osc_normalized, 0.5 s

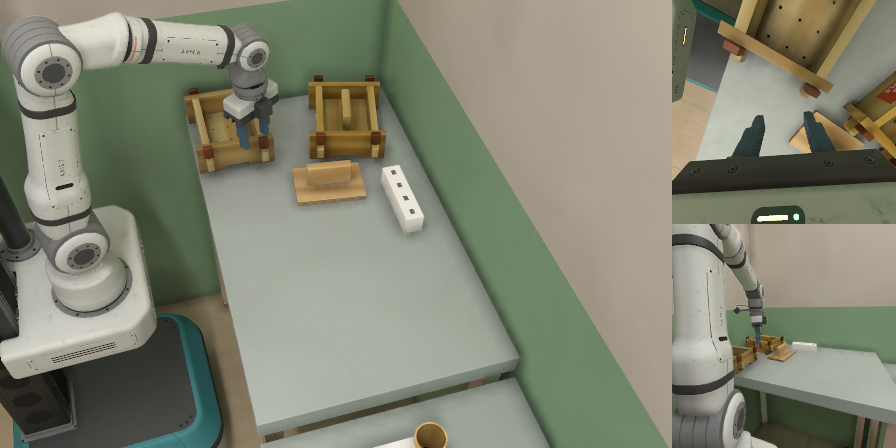R 454 120 133, 0 1 -100, 86 51 0, 48. Base. Camera 250 -961 1152, 22 60 -77, 95 -31 3

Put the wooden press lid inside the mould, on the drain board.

[0.375, -0.167, -0.011, 0.003, 0.006, 0.571, 0.13, 0.000, 0.000, 0.000]
